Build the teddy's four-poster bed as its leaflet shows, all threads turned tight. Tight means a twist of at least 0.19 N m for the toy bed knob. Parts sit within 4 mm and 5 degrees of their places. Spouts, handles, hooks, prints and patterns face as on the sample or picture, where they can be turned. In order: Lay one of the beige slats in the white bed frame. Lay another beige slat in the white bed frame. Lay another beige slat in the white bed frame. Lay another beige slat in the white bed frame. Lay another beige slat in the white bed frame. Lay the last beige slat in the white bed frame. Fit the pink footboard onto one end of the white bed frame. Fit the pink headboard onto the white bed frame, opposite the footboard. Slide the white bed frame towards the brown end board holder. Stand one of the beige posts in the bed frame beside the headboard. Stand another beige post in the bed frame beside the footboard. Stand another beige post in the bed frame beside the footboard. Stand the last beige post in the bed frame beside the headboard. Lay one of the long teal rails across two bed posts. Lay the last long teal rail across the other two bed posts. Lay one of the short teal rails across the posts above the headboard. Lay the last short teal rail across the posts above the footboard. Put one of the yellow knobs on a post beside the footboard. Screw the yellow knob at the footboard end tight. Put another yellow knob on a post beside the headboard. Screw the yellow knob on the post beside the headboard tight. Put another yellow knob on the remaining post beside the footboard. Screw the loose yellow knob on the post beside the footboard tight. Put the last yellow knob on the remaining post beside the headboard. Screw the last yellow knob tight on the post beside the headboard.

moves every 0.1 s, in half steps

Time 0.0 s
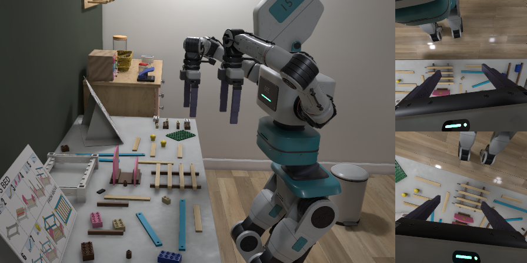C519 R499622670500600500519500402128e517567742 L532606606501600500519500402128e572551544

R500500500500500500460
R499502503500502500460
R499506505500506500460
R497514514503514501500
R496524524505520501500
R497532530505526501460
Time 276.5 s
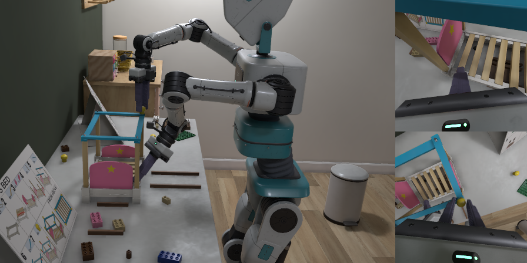C519 R451623671500600500545500589035e502547725 L451675610446578470452500588000e488574573

R497500499500400500500
R498500501500400500500e498510504
R498502501500400500500
R499502498500400500500
R500502500500408500500
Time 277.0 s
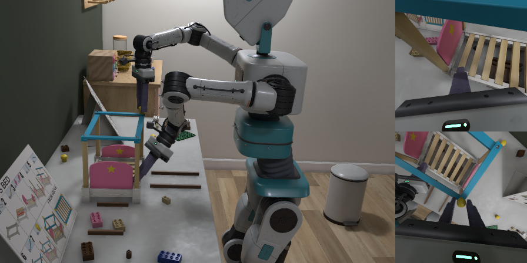C519 R451623671500600500446500584035e501551726 L451675610446578470452500588000e488574573

R498500501500442500500
hold
hold
R499502498500500500465
hold
hold
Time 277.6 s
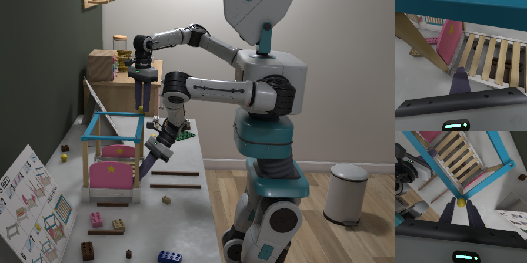C519 R451623671500600500426500568035e501552727 L451675610446578470452500588000e488574573

hold
hold
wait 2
R500502500
R500504500500502500500
hold
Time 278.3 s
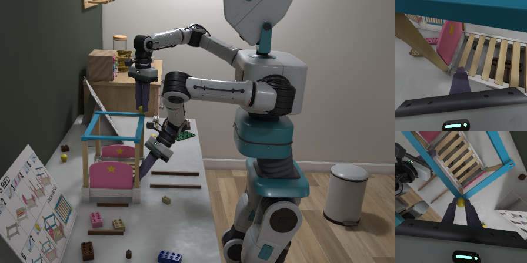C519 R451623671500600500427500568026e501552727 L451675610446578470452500588000e488574573

hold
R497504499499530498500
R497504499499556498500e502490496
R499504498500568500500
R499504498500564500500
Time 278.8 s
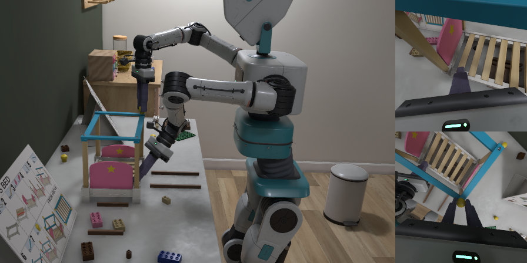C519 R451623671500600500451500587026e501550726 L451675610445578470452500588000e488574573

R499504498500542500500
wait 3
R497500499
R497496499500504500511
L500504500
L500500500
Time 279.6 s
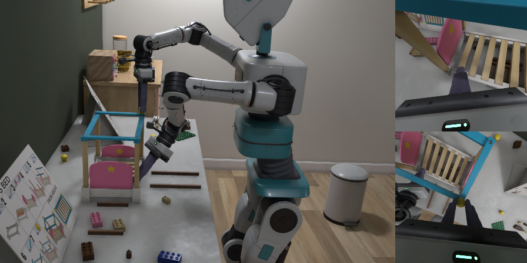C519 R451623671500600500466500594026e501550726 L451675610446579470452500588000e488574572

L500496500
R499496498500504500500 L500492500
hold
hold
hold
hold
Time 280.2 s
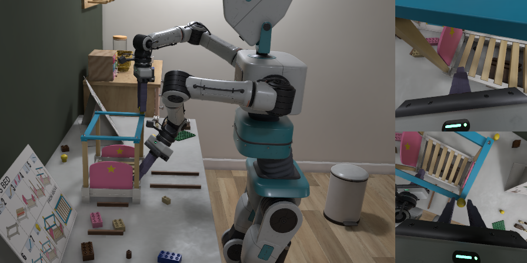C519 R451623671500600500468500595037e501549726 L451674610446579471452500588000e488573572

hold
R501494502 L504494502
R501484502 L508484505
R500470507 L515470505
R500460516500498500511 L526460501502498499500
R501462537500492500500 L535448488507496500500
